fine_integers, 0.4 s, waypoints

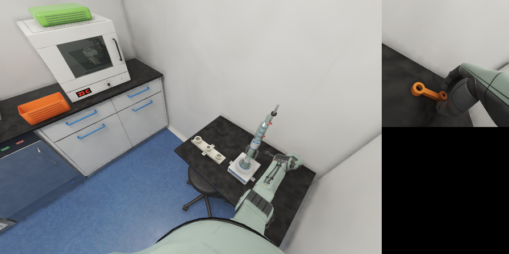R 779 -330 29, 14 -20 -97, 77 -60 23, 36, tips 20 28 149, 31 83 150, 8 83 150, -13 49 80. Base. Camera 104 31 883, 64 27 -72, 39 -92 0
77896,-32975,2938,26102,12619,608,3631,1954,2759,14883,3056,8272,15005,799,8328,14981,-1340,4858,7973,0,0,0

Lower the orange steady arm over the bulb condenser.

77914,-32968,2480,26095,12614,632,2209,1946,3504,14880,3066,7471,15007,797,7526,14982,-1342,4859,7914,0,0,-1
